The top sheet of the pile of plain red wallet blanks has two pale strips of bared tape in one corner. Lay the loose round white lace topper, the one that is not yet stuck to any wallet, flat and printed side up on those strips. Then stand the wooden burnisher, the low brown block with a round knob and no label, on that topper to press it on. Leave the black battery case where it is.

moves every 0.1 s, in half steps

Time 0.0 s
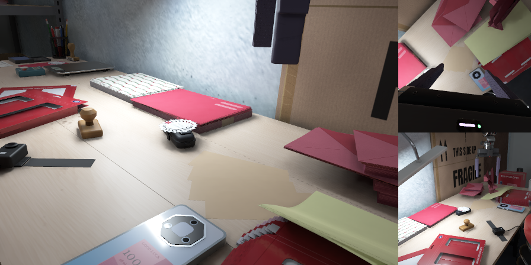C521 R523507340500600500497500400128

R500498500
R495500506500496500500
R490506515500488500500
R484510524500480500500
R481512531500474500460
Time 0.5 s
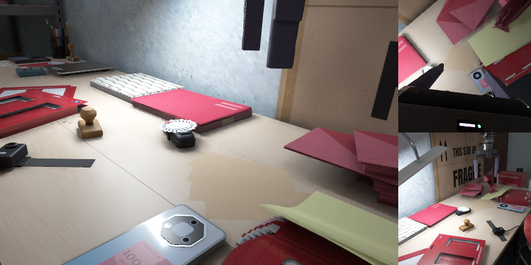C521 R521509344500600500507500400124

R477514535500468500460
R475516537500466500465
R474518538500464500500
R474516538500464500500
R475516540501464501500
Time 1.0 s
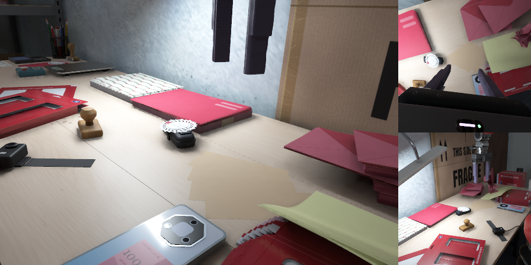C521 R514514354500600500539500408085

R475518540501464501500
R474518538500464500500
R474518538500464500500
R477518538500464500500
R477520538500464500500
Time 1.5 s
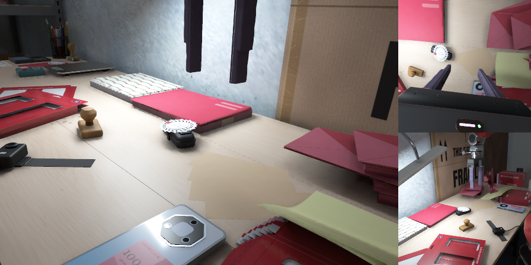C521 R508520364500600500568500426085

R475520537501464501500
R475522537501464501500
R477522535501464499500
R475522537501464499500
R477524535500466500500
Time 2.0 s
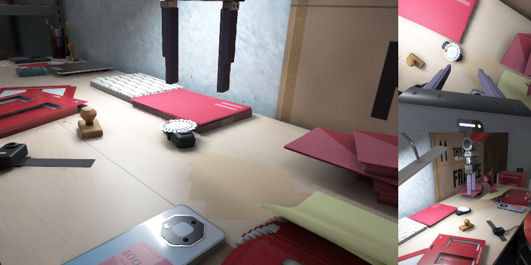C521 R501526374500600500588500453085

R478526537500466500500
R478526534501464501500
R478526534501464501500
R481528531500466500500
R482526527500470500500
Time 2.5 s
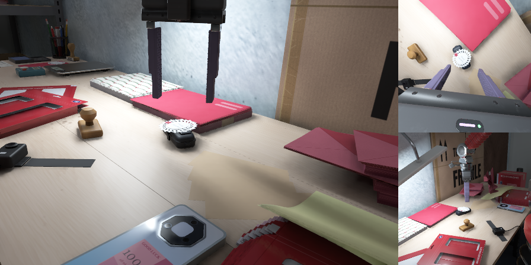C521 R496534383500600500599500484085

R486522522500476500500
R488522519501484499500
R491514513
R496504504500498500500
hold
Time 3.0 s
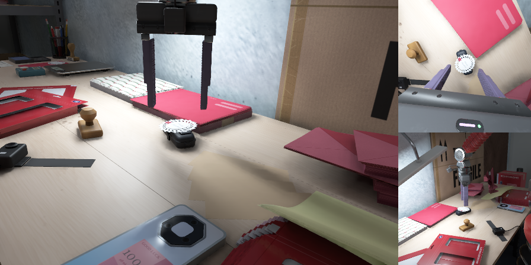C521 R494539387500600500600500494085

R500498500
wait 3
R500496500
hold
R500496500
hold
hold
R499510504500502500500
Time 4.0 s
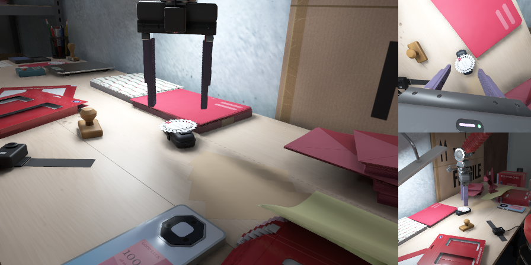C521 R494538387500600500600500494085

R499524510501504501500
R499536510501506501500
R499538507500506500500
R499534504500504500500
R499524501500504500500
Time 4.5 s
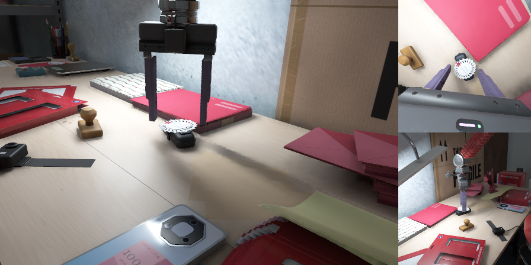C521 R494547389499600500599501490085

R500510500
R500502500
hold
R499498499501500499487
hold
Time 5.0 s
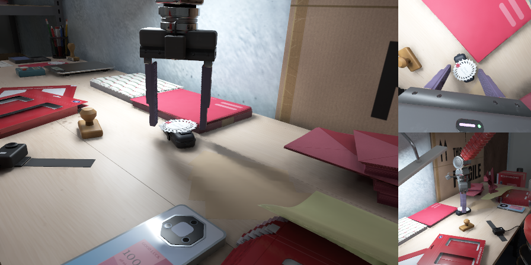C521 R494549389500600500599500488085

hold
hold
hold
hold
hold
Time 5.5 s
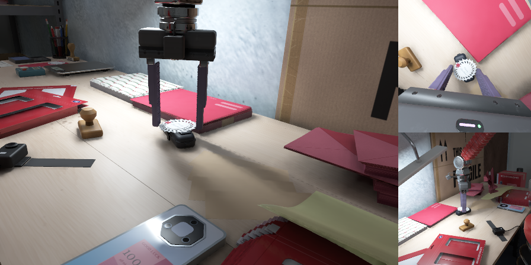C521 R494549389500600501599500488072

hold
R500486500
R500472500
R501466501497500500500
R500468500
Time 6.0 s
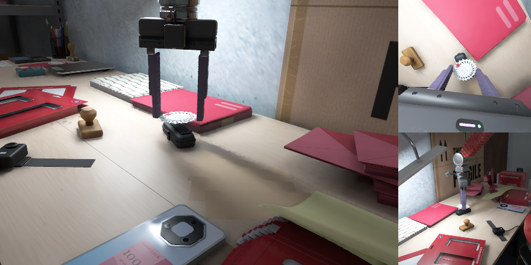C521 R494544389500600500599500488072

R499480501
hold
hold
hold
R511498515500506500500
R525498533500514500500
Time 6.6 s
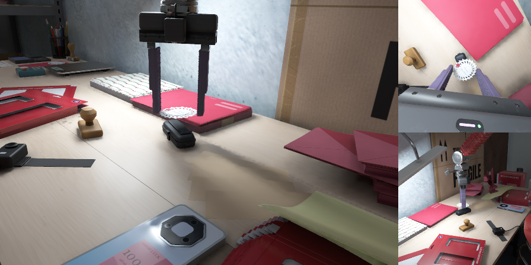C521 R494542390500600499599500487072

R535500550500522500500
R543500566501528499500
R551502575501532499500
R556502579501534499500
R557504580500534500500
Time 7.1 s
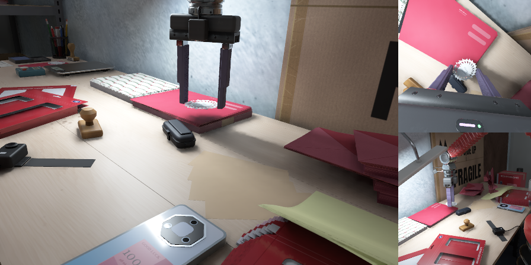C521 R507543407500600499592500461072

R556506579501534499500
R549514571501532499500
R542518561501526499500
R531522544503514500500
R520516529
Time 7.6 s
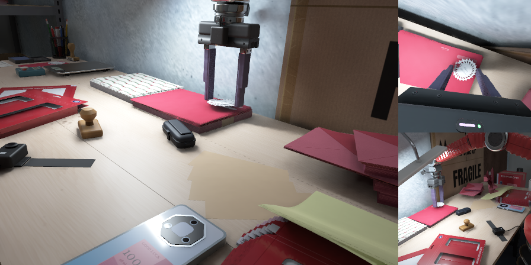C521 R518547424499600499580500440072

R511508515501502499500
hold
R501496501501500499500
hold
hold
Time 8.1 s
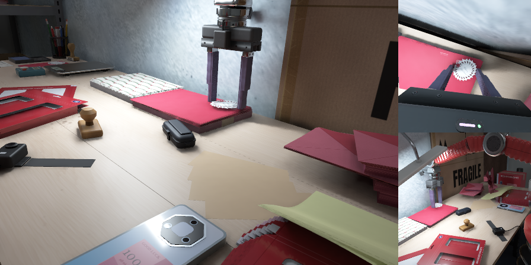C521 R520549426500600500579500439072

R501500501
R504500504
R503502503
R501500501
R500502500
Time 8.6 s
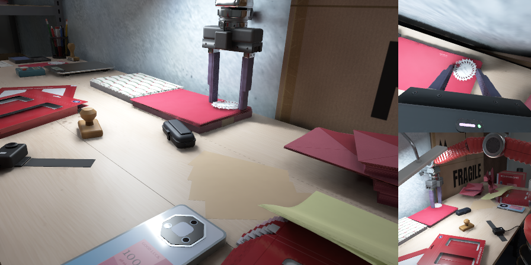C521 R521549427500600500579500439072

R500502500
R500502500
R500502500
hold
R500496500
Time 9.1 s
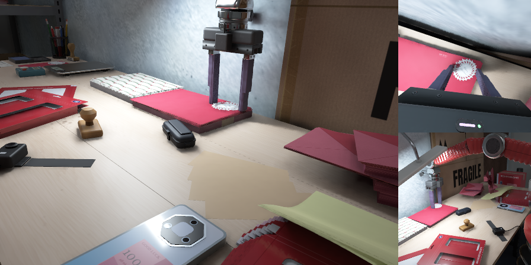C521 R521550427500600500579500439072

hold
hold
hold
hold
hold
R499498499500500500513
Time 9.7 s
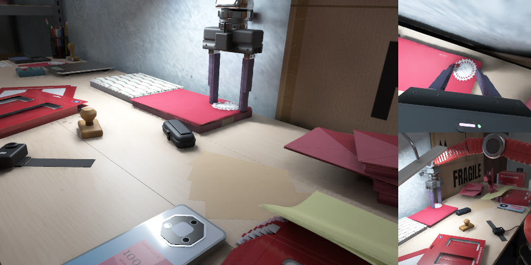C521 R521550427500600500579500439072

hold
hold
hold
hold
hold
hold
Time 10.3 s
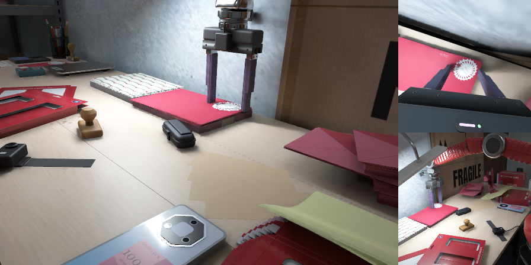C521 R521550427500600500579500439085

hold
R494484486499500499500
R484470470
R472456453500498500500
R461456438500498500471
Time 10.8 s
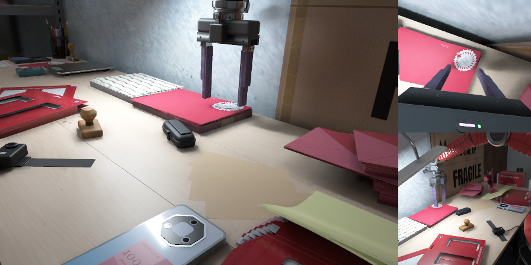C521 R517544419500600500580500440085

R449460428500498500500
R439470424499496501500
R432478423499496501500
R429484423499496501500
R426486423
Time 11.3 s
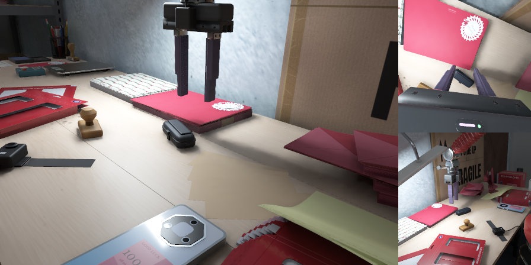C521 R500538399501600501582500442056

R424488426499498501500
R416488441499496501500
R408490459
R401494482497496500500
R398498503
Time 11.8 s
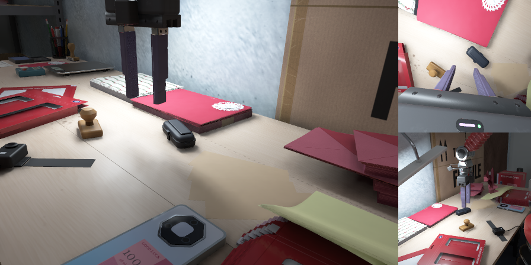C521 R476536388501600500583499445056

R398500519499496501500
R402500525
R409500526499498501500
R421500523499498501500
R440498516
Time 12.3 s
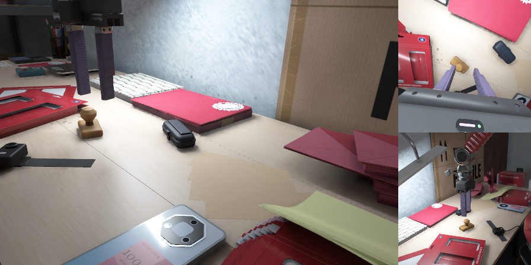C521 R452537394501600499585498447056

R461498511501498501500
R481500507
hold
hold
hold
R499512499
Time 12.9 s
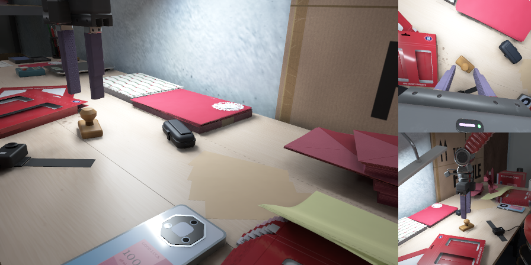C521 R448537395501600500585499448056

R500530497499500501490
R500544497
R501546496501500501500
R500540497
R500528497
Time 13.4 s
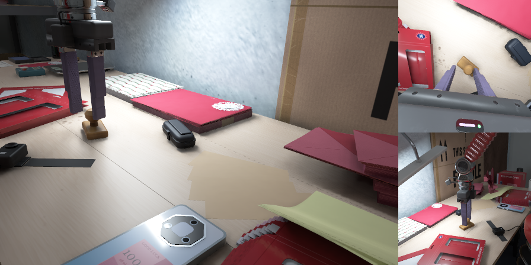C521 R449547395500600500585500447051

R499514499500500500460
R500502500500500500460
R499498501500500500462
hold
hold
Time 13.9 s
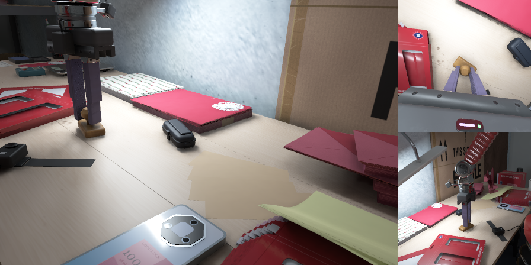C521 R448550394500600500585500447030

hold
R500482500
R500466500
R500452500
R500448500501500501500
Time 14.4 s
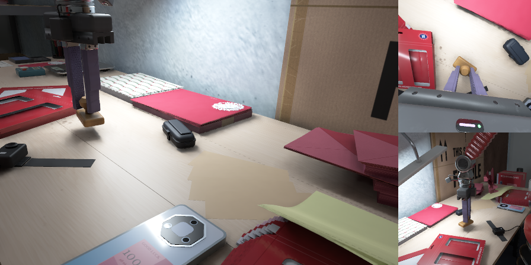C521 R448542394500600500585500447030

R500454500
R500468500500500500500
R500482500
hold
hold
hold
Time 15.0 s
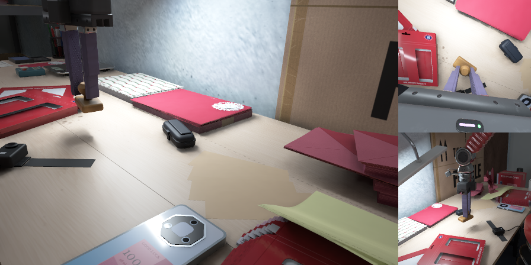C521 R448537394500600500585500448030

R523498499
R548498494500504500500
R573498493500506500500
R590498492500508500500
R603498490500508500500
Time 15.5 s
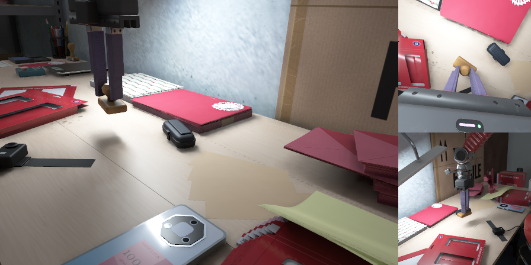C521 R463537393499600500583501444030

R608498490500508497500
R611498492500510497500
R610498499500510497500
R606500517500510497500
R601500537500508497500
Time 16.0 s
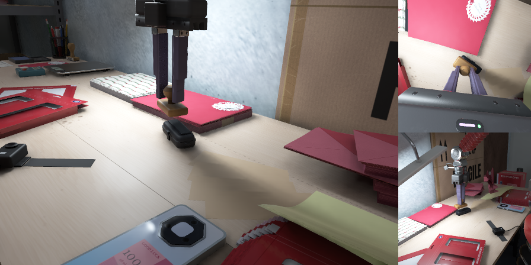C521 R492537393500600500578501437030

R588502560500508500500
R574502577501510499500
R562506587500510497500
R556506590500508497500
R550512582501506499500
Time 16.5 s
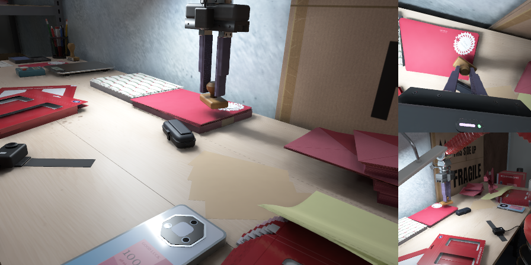C521 R512538413500600499573500431030

R545514570
R536514556501502499500
R528512541501502499500
R518508524
R509502511
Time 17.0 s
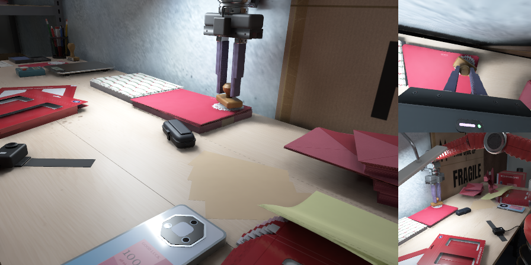C521 R521542426500600499571500429030

hold
hold
hold
R497498497
R494500495
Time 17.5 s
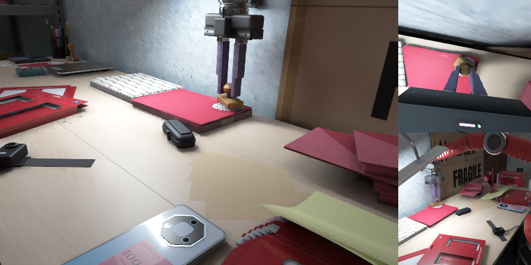C521 R521543426500600500571500430030

R494500495
hold
R497498500
R499500501
R500500500
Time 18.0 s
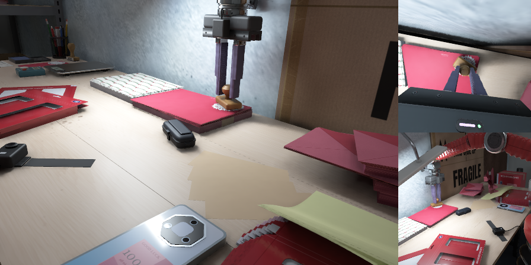C521 R520543426500600500571500430030

hold
R500500500
hold
R499500499
R500498500
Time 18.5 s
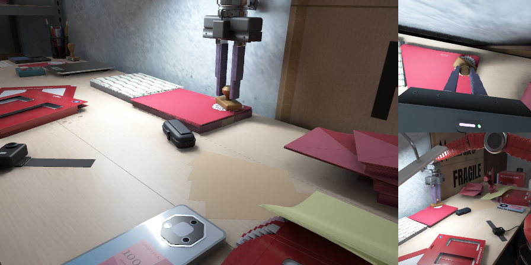C521 R520544426500600500571500430030

R500496500
hold
hold
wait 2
R499498499501500501526
hold
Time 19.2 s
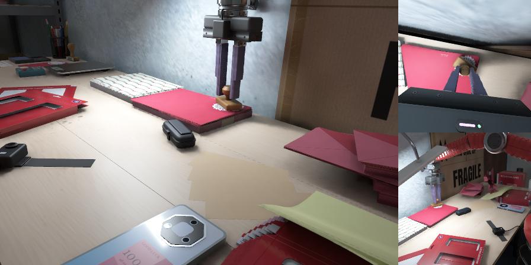C521 R520544426500600500571500430030

hold
hold
hold
hold
hold
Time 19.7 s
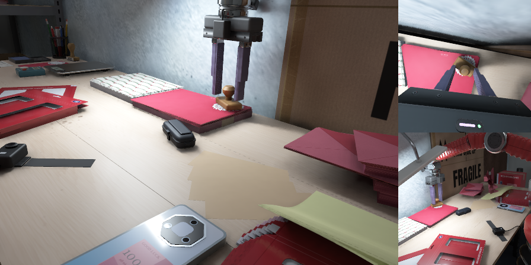C521 R520544426500600500571501430056

hold
R496494496
R485486487
R473476473500502500500
R462468458
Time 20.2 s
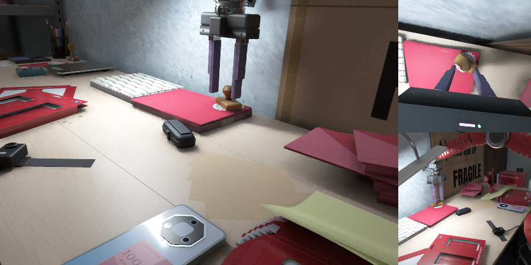C521 R517541423500600500571501429056

R453466445
R447470434
R445474429
R451478435
R459484447
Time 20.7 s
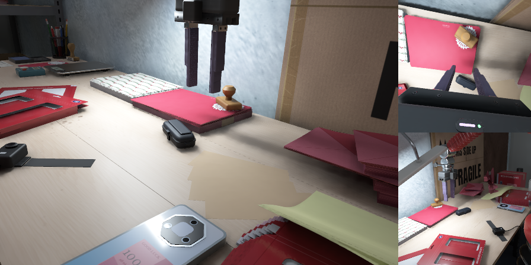C521 R504534406500600501570501429056

R471488461
R482492476
R492494488
hold
R500498500
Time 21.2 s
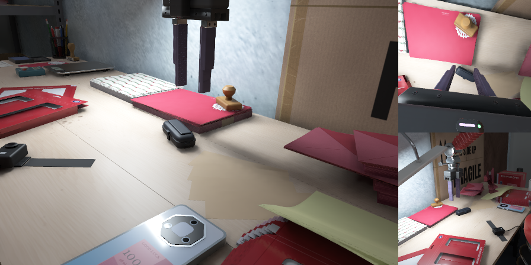C521 R500533400500600501570501429056

hold
hold
hold
hold
hold
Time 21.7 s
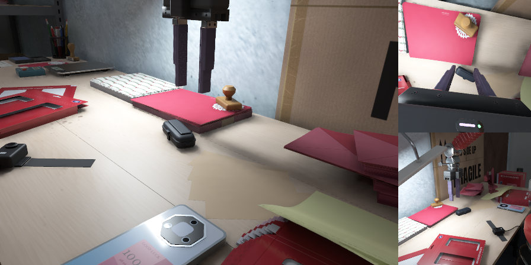C521 R500533400499600500570501429056

hold
hold
hold
hold
hold
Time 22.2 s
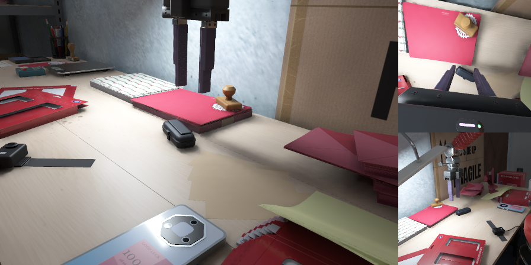C521 R500533400499600500570501429056

done
